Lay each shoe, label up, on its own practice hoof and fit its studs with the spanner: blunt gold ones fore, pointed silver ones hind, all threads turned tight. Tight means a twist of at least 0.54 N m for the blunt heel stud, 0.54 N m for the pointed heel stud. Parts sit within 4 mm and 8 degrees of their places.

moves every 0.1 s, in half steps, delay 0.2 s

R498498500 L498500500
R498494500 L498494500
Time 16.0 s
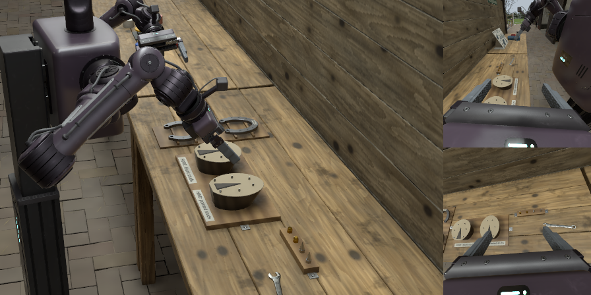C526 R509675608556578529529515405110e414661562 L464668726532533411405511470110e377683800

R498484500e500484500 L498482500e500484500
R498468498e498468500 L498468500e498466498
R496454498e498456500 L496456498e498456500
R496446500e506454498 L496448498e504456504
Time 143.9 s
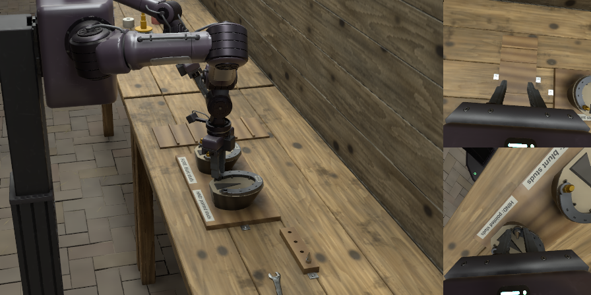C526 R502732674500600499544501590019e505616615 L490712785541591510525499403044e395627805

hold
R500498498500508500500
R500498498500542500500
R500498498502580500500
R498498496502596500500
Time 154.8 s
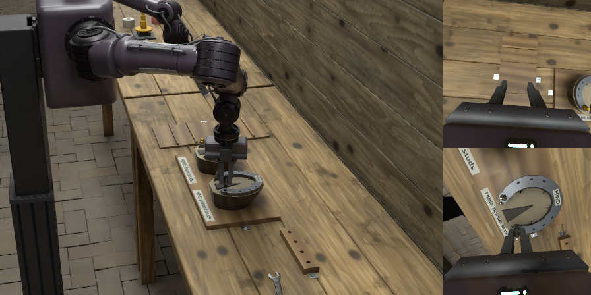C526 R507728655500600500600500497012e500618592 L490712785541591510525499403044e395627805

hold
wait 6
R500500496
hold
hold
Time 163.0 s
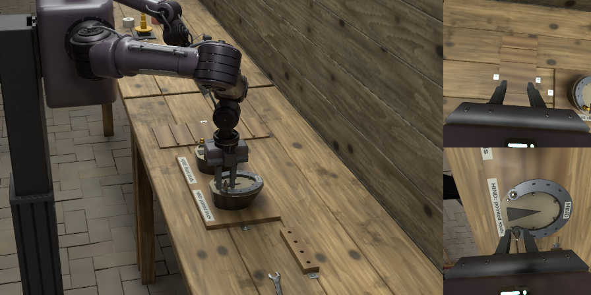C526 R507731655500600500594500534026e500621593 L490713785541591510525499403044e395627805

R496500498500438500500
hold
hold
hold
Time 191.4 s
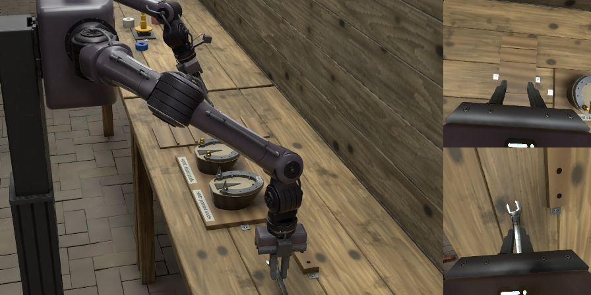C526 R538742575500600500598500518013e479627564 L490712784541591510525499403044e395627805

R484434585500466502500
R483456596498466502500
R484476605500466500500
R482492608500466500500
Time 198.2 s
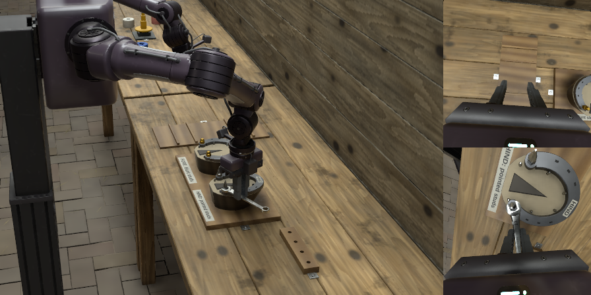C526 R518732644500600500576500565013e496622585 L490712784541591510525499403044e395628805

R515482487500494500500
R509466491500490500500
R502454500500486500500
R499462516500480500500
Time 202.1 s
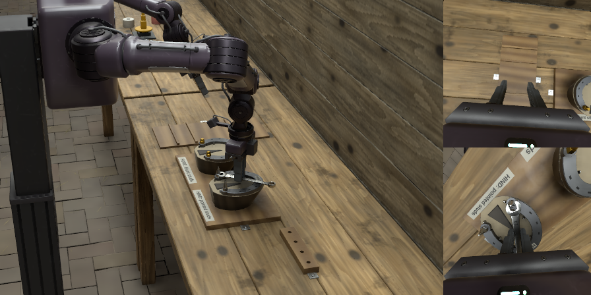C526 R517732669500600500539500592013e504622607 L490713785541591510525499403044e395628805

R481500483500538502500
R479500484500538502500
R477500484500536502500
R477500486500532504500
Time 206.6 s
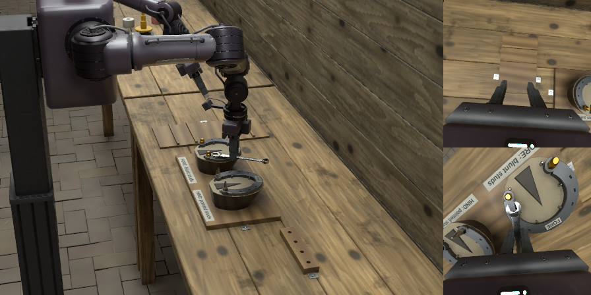C526 R514732701499600500528500596013e504625637 L490713785541591510525499403044e395627805

R494496494500502498500
R488496495
R484498495
R486498497
R486498497
R482498497
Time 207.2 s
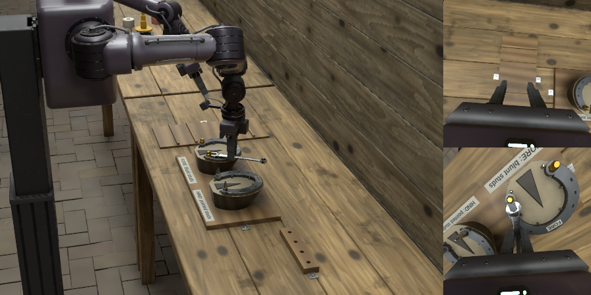C526 R512732701500600500528500596014e504624637 L490713785541591510525499403044e395627805

R484498495500500500500
R488498495
hold
hold
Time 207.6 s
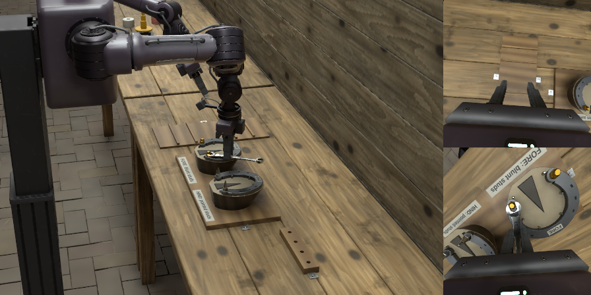C526 R509732701500600500529500596013e504624637 L490713785541591510525499403044e395627805

hold
R497498492500508500500
R495498486500520500500
R493498482500528500500
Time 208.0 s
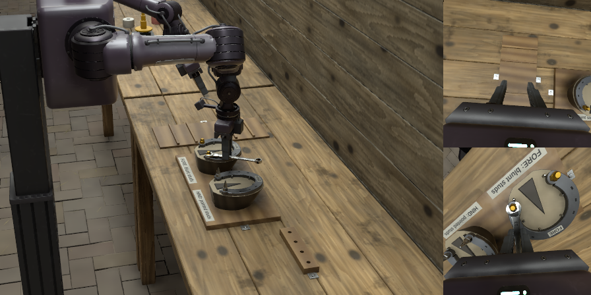C526 R509732701500600500529500596013e504625636 L490713785541591510525499403044e395627805

R493498480500532500500
R490498479500536500500
R488498479498538500500
R486498479498538500500
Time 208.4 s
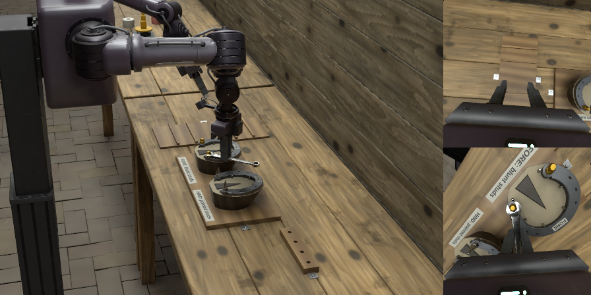C526 R508732699500600501546499589014e505626633 L490713785541591510525499403044e395627805

R486500479498536500500
R487500481498532502500
R487500483498526502500
R489498487498516500500
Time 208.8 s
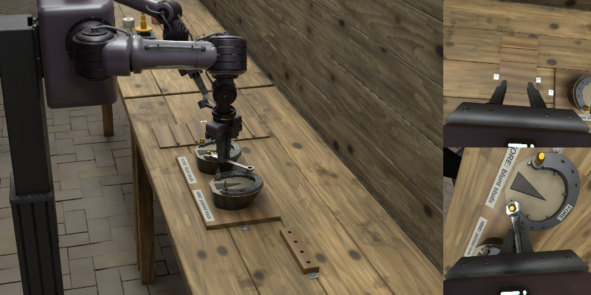C526 R506732696501600501565499576014e505628629 L490713785541591510525499403044e395627805

hold
R491500489498506502500
hold
hold
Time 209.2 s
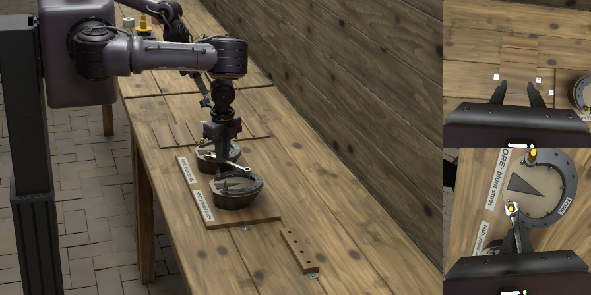C526 R506732695501600501574498567015e505628628 L491713785541591510525499403044e395627805

hold
R495500492496494502500
R500500496496484502500
R500500498498484502500
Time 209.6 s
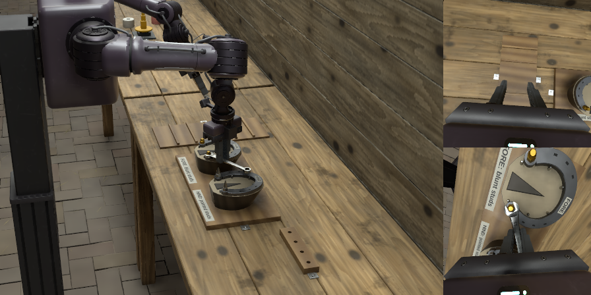C526 R506732695501600501574498567015e505629628 L490713785541591510525499403044e395627805

R500500498498488500500
R500500498
R500498498500496500500
R502498496
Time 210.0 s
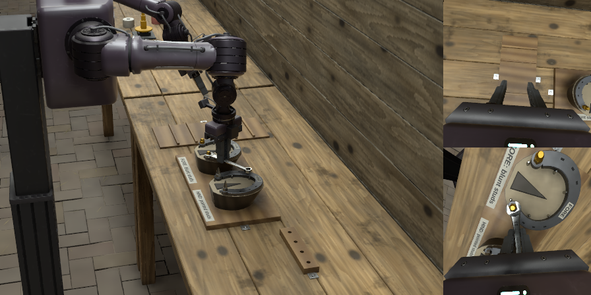C526 R506732696500600500567500574014e505628629 L490712784541590510525499403044e395627805

R508498493
R515498489
R519496487
R519490487500496500500
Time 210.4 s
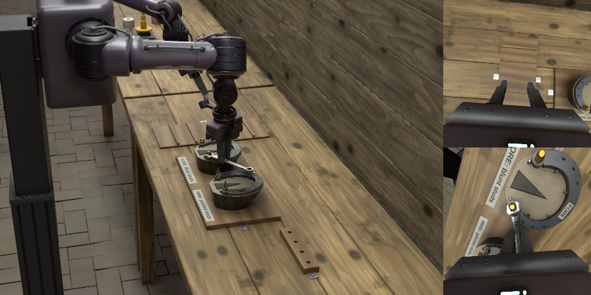C526 R507732695500600500566500575013e505628629 L490713785541591510525499403044e395627805

R517484489500494500500
R510474499500490500500
R501468514500484500500
R495476536500480500500
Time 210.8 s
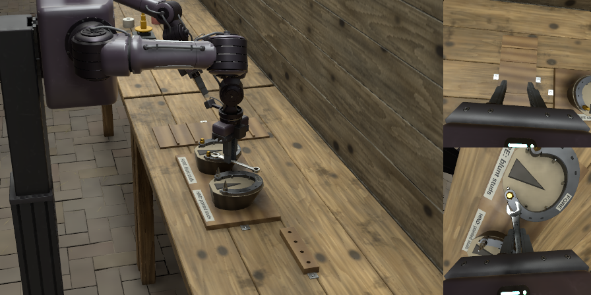C526 R511730693500600500564500577013e505626627 L490712784541591510525499403044e395627805

R494490559500478500500
R496496579500478500500
R494500589500478498500
R492504581500476498500
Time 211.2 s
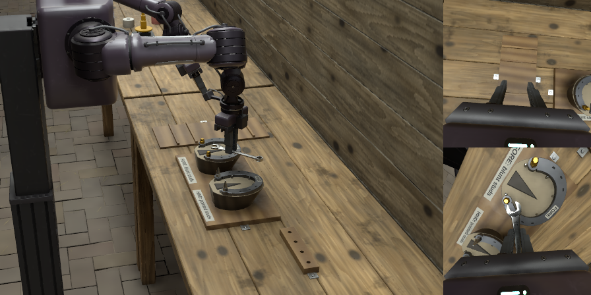C526 R512726701500600500552500585013e504623635 L490712785541591510525499403044e395627805

R491508565502476500500
R489518541502482500500
R489526519500488500500
R490520505500492500500
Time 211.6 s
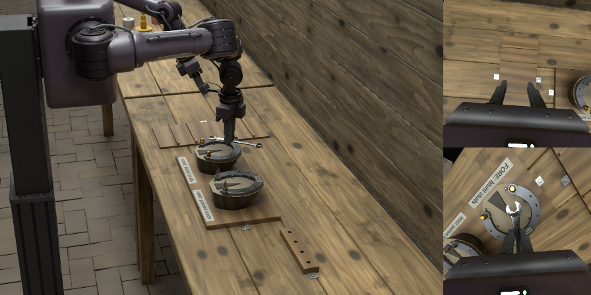C526 R510727719500600500536500593013e499625652 L490713785541591510525499403044e395627805

R494512498
hold
hold
hold
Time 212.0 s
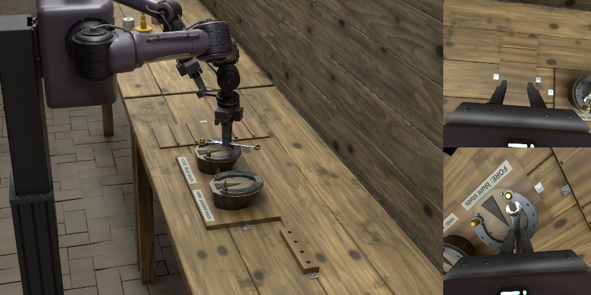C526 R509732722500600500530500595013e497628657 L490712785541591510525499403044e395627805

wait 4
R498498498
R496498498
R492498497502498500500
R486498497
R486498497
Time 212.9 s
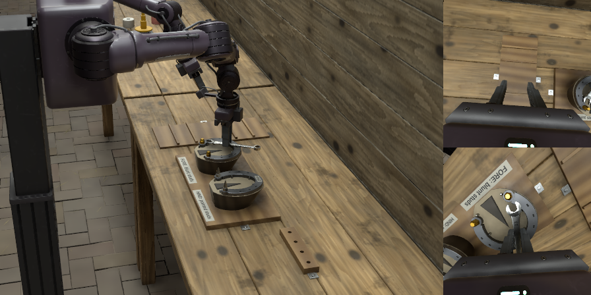C526 R509732722500600500530500595013e497628657 L490713785541591510525499403044e395627805

R486498497
R486498497
R486498497
R488498497
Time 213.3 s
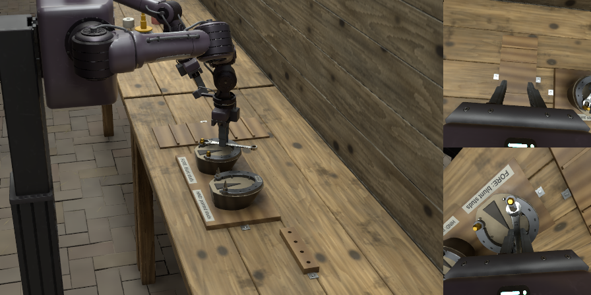C526 R506732722500600500529500596013e497628656 L490712785541591510525499403044e395627805

R490498497
R492498497
R496498496
hold
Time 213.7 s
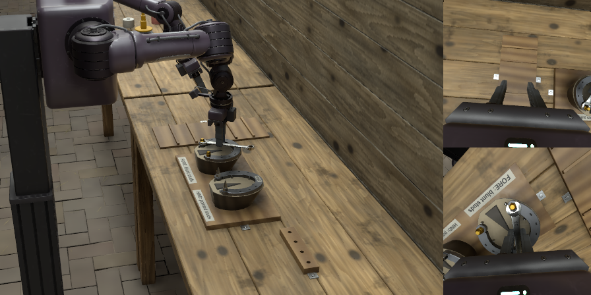C526 R504732722500600500529500596013e497628656 L490713785541591510525499403044e395627805

hold
R497498492500508500500
R495498488500520500500
R493498482500528500500
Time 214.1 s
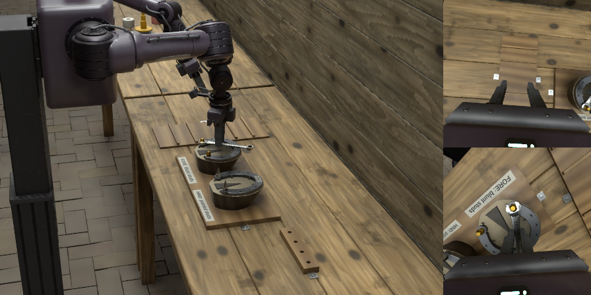C526 R503732722500600500530500595013e497628656 L490713785541591510525499403044e395627805

R491498481500534500500
R490498479500536500500
R488498479498538500500
R486498479498538502500
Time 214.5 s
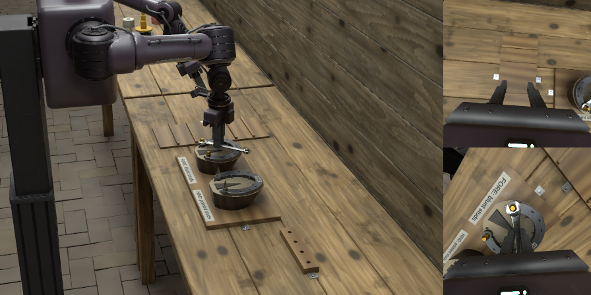C526 R502732720500600501550499587014e499629652 L490713785541591510525499403044e395627805

R486498479498536502500
R487498481498532502500
R487500483498526502500
R489498487498516500500
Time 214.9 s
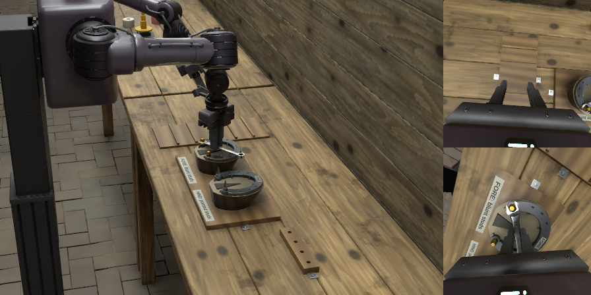C526 R501732717501600501569499572014e500631649 L490713785541591510525499403044e395627805

hold
hold
hold
hold
